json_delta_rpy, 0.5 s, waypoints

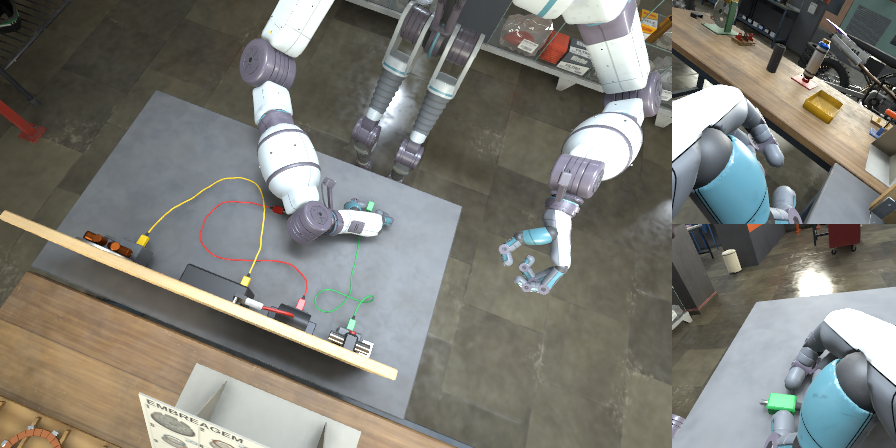R 510 83 -1, -68 -4 -73, -5 100 0, 14, tips 25 34 133, 26 82 135, 9 54 93. L 574 424 189, 68 -46 -57, -57 -82 0, 12, tips 24 -36 134, 26 -81 135, 8 -54 93. Camera 933 110 935, -33 -9 -94, -48 87 8

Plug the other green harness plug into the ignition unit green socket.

{"right": {"position": {"x": -1.3, "y": -0.4, "z": -1.9}, "rotation": {"roll": 0.3, "pitch": 0.3, "yaw": 0.4}, "grip": 0.05, "thumb": {"thumb_x": -1.0, "thumb_y": 4.0, "thumb_z": 1.0}, "index": {"index_x": 1.0, "index_y": -6.0, "index_z": 0.6}, "middle": {"middle_x": 0.0, "middle_y": 0.1, "middle_z": 0.0}}, "left": {"position": {"x": 0.6, "y": 0.4, "z": 0.0}, "thumb": {"thumb_x": 0.5, "thumb_y": 0.6, "thumb_z": -0.8}, "middle": {"middle_x": -0.1, "middle_y": 0.2, "middle_z": 0.8}}}
